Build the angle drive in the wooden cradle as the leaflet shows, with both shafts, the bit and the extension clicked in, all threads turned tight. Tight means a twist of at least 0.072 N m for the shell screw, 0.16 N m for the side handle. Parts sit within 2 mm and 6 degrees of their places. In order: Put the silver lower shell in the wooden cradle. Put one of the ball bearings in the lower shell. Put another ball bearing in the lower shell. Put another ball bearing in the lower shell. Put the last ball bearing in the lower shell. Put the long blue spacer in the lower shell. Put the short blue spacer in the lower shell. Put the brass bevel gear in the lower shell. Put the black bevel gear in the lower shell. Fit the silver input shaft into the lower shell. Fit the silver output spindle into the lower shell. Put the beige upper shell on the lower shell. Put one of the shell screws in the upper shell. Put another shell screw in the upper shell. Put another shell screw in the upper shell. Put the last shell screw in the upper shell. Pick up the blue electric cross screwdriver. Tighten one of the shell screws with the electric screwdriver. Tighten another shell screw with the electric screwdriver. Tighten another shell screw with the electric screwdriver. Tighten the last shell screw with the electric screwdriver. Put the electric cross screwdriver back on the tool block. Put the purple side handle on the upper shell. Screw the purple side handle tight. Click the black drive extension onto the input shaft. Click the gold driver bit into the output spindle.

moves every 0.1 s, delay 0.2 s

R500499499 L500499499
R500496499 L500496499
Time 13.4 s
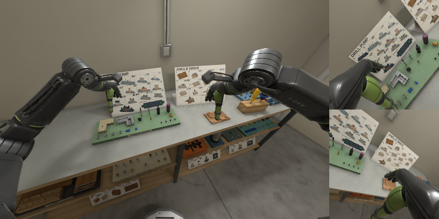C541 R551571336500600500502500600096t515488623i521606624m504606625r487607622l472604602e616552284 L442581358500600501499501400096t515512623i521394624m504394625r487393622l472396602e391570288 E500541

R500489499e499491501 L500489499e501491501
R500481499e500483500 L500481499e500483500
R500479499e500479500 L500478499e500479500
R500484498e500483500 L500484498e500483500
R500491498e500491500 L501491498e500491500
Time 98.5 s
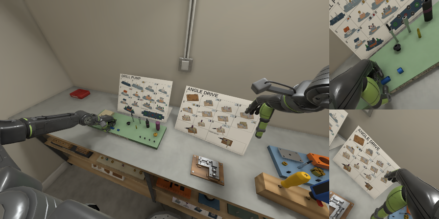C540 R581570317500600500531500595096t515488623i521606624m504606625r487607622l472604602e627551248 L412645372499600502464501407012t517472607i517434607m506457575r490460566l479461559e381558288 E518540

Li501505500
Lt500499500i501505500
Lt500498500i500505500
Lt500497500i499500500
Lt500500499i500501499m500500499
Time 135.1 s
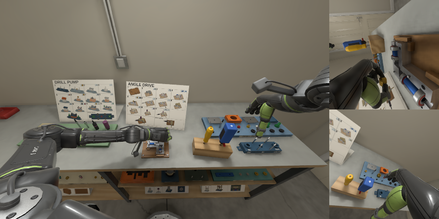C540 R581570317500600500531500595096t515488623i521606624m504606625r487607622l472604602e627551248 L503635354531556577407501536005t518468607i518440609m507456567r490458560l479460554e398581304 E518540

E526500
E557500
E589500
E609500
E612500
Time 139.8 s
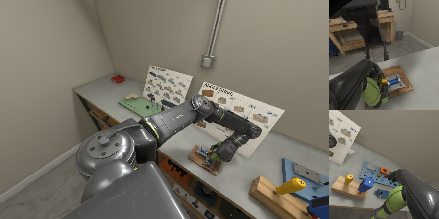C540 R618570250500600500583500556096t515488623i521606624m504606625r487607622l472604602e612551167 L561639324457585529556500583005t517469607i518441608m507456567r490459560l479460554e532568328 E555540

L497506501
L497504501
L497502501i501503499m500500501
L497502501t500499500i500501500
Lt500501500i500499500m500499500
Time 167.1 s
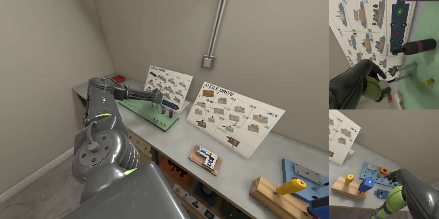C540 R618570250500600500583500556096t515488623i521606624m504606625r487607622l472604602e613551167 L478621429437558552436500423012t515473624i516434625m506457574r490460566l479461559e437556346 E555540

hold
L500498498
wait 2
L500502499
L500507499501499500500
L500512500e509503504
Re501501501 L501514500501500501500e509505504
L500513500
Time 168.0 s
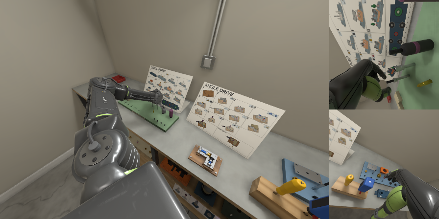C540 R618570250500600500583500556096t515488623i521606624m504606625r487607622l472604602e613551167 L478623429437557552437500423012t515473624i516434625m506457574r490460566l479461559e438556347 E555540

L500511499
L500509499
L500507498
L499503498
hold
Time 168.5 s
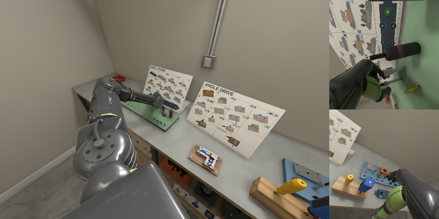C540 R618569250500600500583500556096t515488623i521606624m504606625r487607622l472604602e613551167 L478630429436557552437500423012t515473624i516434625m506457574r490460566l479461559e442558349 E555540

hold
L500498499t500496500i500504500
hold
Lt500496500i500505500
Lt500496500i500505500
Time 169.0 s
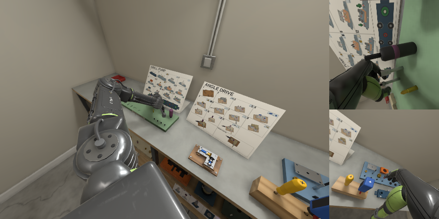C540 R618569250500600500583500556096t515488623i521606624m504606625r487607622l472604602e613551167 L478631429436557552437500423009t515471624i516436625m506457574r490460566l479461559e442558349 E555540

Lt500496500i500505500
Lt500496500i501505500
Lt500496500i501505500
Lt500496500i501505500
Lt500498499i500503499
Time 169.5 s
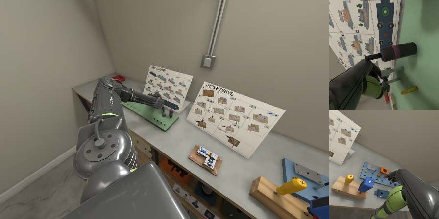C540 R618569250500600500583500556096t515488623i521606624m504606625r487607622l472604602e613551167 L479631429436557552437500423000t515465624i516443626m506457574r490460566l479461559e443558349 E555540

Lt500494498i501507497m500500498r500500498
Lt501489496i502511495m500500497r500500497l501500497
Lt501488496i502512496m500500497r500500497
Lm500500497r500500497
Lt500494498i501507498m500500497r500500497l501500498
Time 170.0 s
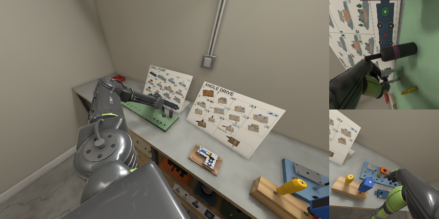C540 R618569250500600500583500556096t515488623i521606624m504606625r487607622l472604602e613551167 L479631429436557552437500423000t516463624i517445625m506457572r490460564l479461557e443558349 E555540

Lm500500497r500500497l500500498
Lm500500497r500500497l500500498
Lm500500497r500500497l500500498
hold
L500495498m500500497r500499498l500499499
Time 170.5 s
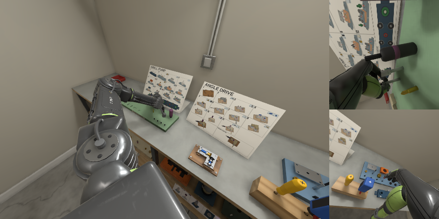C540 R618569250500600500583500556096t515488623i521606624m504606625r487607622l472604602e613551167 L479631429436557552437500423000t516464624i517445626m506456567r490460560l479461554e443558349 E555540

L500491498
L500488499
L499486499t499493498m500499499r499498499l500499499
L500482498
L501476497
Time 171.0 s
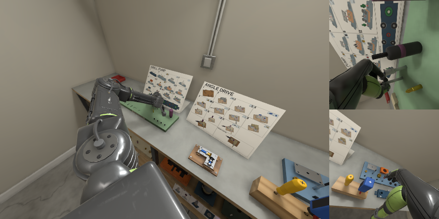C540 R618569250500600500583500556096t515488623i521606624m504606625r487607622l472604602e613551167 L479628429436557552437500423000t516464624i517445626m506456564r490459557l479460552e441558348 E555540

L504465493497500497500
L508455487494499493500
L515451476491499489500t502492498i501508497
L522454466489500486500t502490497i501509496
L528463457487500483500t502488496i501511496r500499499
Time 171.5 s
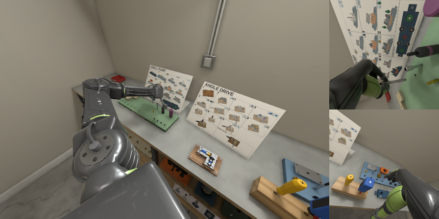C540 R618569250500600500583500556096t515488623i521606624m504606625r487607622l472604602e613551167 L481611425440564549437500422000t515464624i517445626m506455563r490458557l478459552e434556344 E555540

L532474452485499481500t502487495i502512495m500500499l500499499
L534484449483499480500t502485495i503514495
L534491448483499479500t502484494i503516493
L533499448482498478500
L533505448482498477500
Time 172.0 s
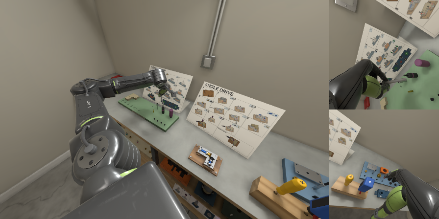C540 R618570250500600500583500556096t515488623i521606624m504606625r487607622l472604602e613551167 L498597401466590528437501422000t515463624i518446625m506455563r490457556l478458551e428557340 E555540

L533511449482499477500i502515494
L532517449482499477500
L531524451482499477500
L531529453482499478500
Re501500500 L529535455483498479500e498504498
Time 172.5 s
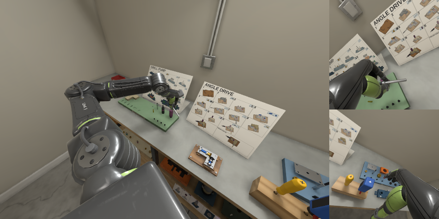C540 R618569250500600500583500556096t515488623i521606624m504606625r487607622l472604602e613551167 L518605371510599494439501421000t515462624i517446625m506455563r490457556l478458551e423558337 E555540

L528539457485498480500
L525539462488499483500
L521540466490499486500
L517538472493499490500
L514537475495500493500
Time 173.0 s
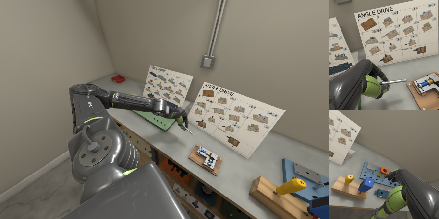C540 R618570250500600500583500556096t515488623i521606624m504606625r487607622l472604602e613551167 L532622351538588472440501420000t515462624i517446625m506455563r490457556l478458551e425559338 E555540

L510531481497500496500t504485494
L505522488498500498500
L502512494e509504504
Lt503490497i501511496
L499500499t502494499i500506498
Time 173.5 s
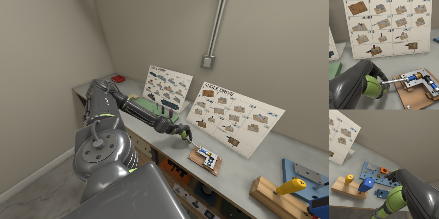C540 R618570250500600500583500556096t515488623i521606624m504606625r487607622l472604602e613551167 L538638341546582466440500420000t516462623i517446625m506455563r490457556l478458551e437558346 E555540

hold
Lm500500501
Ll501501501
hold
L500499500
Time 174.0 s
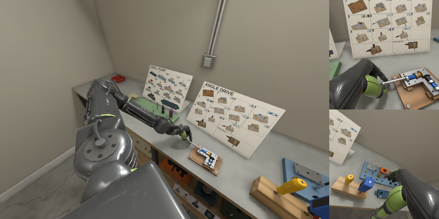C540 R618569250500600500583500556096t515488623i521606624m504606625r487607622l472604602e613551167 L538638341546582466441500420000t516463624i516445625m506455563r490457556l478458551e437558346 E555540

hold
hold
L499499498
L497501497501497501500
L496503496501495501500
L497504496
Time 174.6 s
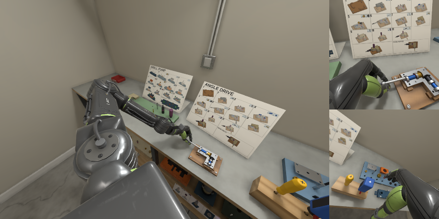C540 R618569250500600500583500556096t515488623i521606624m504606625r487607622l472604602e613551167 L538638341546582466441500419000t516463624i516445625m506455563r490457556l478459552e438558346 E555540

L499505497500498500500
L502503497
L504500496
L504498496
L503498496
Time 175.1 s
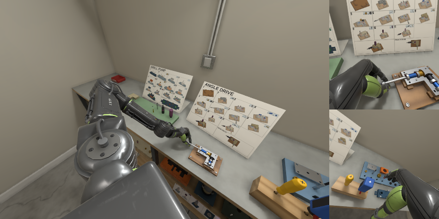C540 R618569250500600500583500556096t515488623i521606624m504606625r487607622l472604602e613551167 L538641340547583469445500416000t516463624i516445625m506455563r490457556l478459552e440559348 E555540

L502499497
hold
Lt500493498r500500501
hold
L500498499
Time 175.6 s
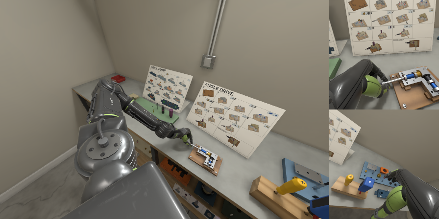C540 R618569250500600500583500556096t515488623i521606624m504606625r487607622l472604602e613551167 L539640339547583469445500417000t516463624i516445625m506455563r490457556l478459552e441559348 E555540

L503498497
L506498494
L508499492
L509499492
L509499492
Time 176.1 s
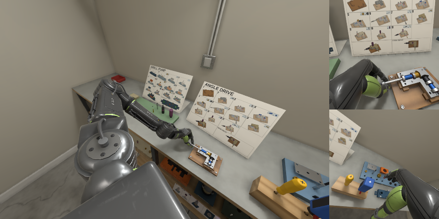C540 R618569250500600500583500556096t515488623i521606624m504606625r487607622l472604602e613551167 L541640338547583469445500416000t516463624i516445625m506455563r490457557l478459552e443560349 E555540

L508499491
L508498492
L507498493
L504499496
hold
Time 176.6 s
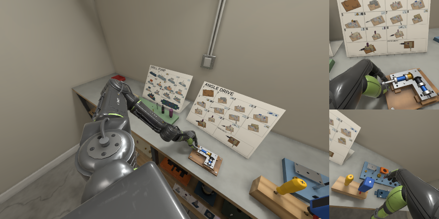C540 R618569250500600500583500556096t515488623i521606624m504606625r487607622l472604602e613551167 L546640334547583469445500416000t516463624i516445625m506455563r490457557l478459552e448561351 E555540

L500499499
hold
Lt501495498i501505498
Lt500498499i500502499
Lt500501500i500499500
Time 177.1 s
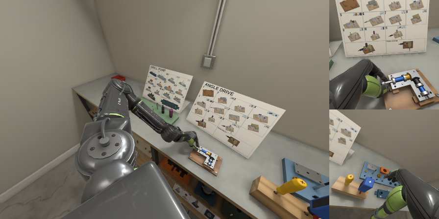C540 R618569250500600500583500556096t515488623i521606624m504606625r487607622l472604602e613551167 L547640333547583469445500417000t516463624i516445625m506455563r490457557l478459552e450561352 E555540

Lt500503500i500497500
Lt500505500i499495500
Lt500507500i499492500m500499503r500500502l500500502
Li499495500m500501507r500503504l500501503
Lm500501504r500501504
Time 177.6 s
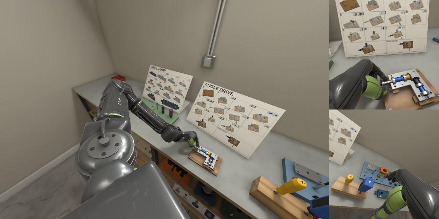C540 R618569250500600500583500556096t515488623i521606624m504606625r487607622l472604602e613551167 L547640333547583469445500417004t516467624i516441625m506455564r490457557l478459552e450561352 E555540

L499499500t499502500m500502505l501502504
L495498502m500501504r500500502
L491498505t499500500r500500502l501501503
L489497506t500498500m500500502r500500502
L490497507m500499502r500500502l500500502
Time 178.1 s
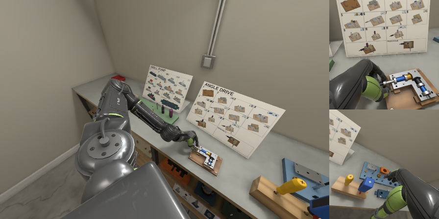C540 R618569250500600500583500556096t515488623i521606624m504606625r487607622l472604602e613551167 L545640334547583469445500416010t515472624i515437625m507457572r490459562l479461557e449561351 E555540

L494498503
Lr500501501
Lr500501501
Lt500496500i500505500r500501501
hold
Lt500496500i501505500
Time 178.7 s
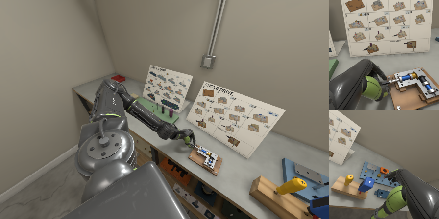C540 R618569250500600500583500556096t515488623i521606624m504606625r487607622l472604602e613551167 L542640337547583469445500417008t515470624i515437625m507456574r490460565l479461560e444560349 E555540

Lt500497500i501505500
Lt500497500i501505500
Lt500497500i501505500
Lt499500500i500502499
Lt501495498i501507497m500500499l500500499
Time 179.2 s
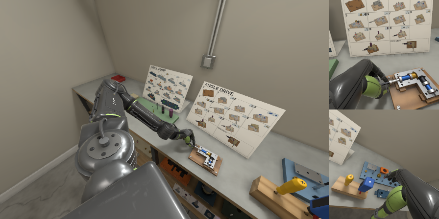C540 R618569250500600500583500556096t515488623i521606624m504606625r487607622l472604602e613551167 L542640337547583469445500417000t515464624i516444626m507456574r490460566l479461560e444560349 E555540

Lt501488496i502513495m500500497r500500497l501500498
Lt502483494i503516493l501500497
Lm500500497r500500497
Lm500500497r500500497l501499497
Lt502484494m500500497r500500497
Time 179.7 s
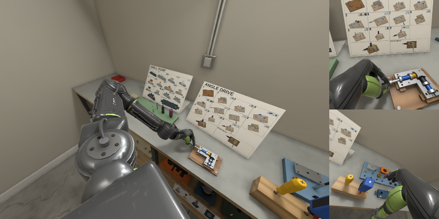C540 R618569250500600500583500556096t515488623i521606624m504606625r487607622l472604602e613551167 L542640337547583469445500416000t515463624i518447625m507456572r490460563l479461557e444560349 E555540

Lm500500497r500500497l500500498
Lm500500497r500499497l500500498
hold
Lm500500497r500499498l500499498
L501499498t503482493i501517493m500500497
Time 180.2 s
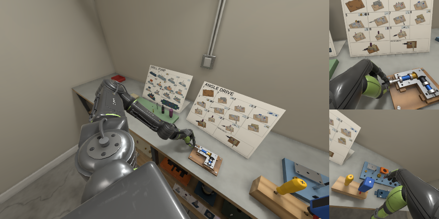C540 R618569250500600500583500556096t515488623i521606624m504606625r487607622l472604602e613551167 L542640337547583469445500416000t515463624i519447625m507456566r490459558l479460553e444560349 E555540

L503499497r499499498l500499499
L504499495m500499498l500499499
L505499495t503481493r500499499
L506499495
L505499495
L504499495
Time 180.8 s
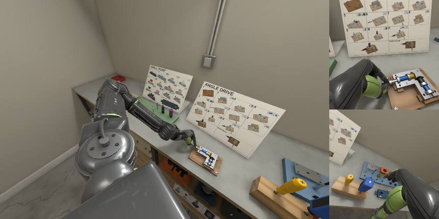C540 R618569250500600500583500556096t515488623i521606624m504606625r487607622l472604602e613551167 L544640335547583469445500416000t515463624i517447625m507455563r490458556l478459551e446560350 E555540

hold
hold
hold
hold
L503499496
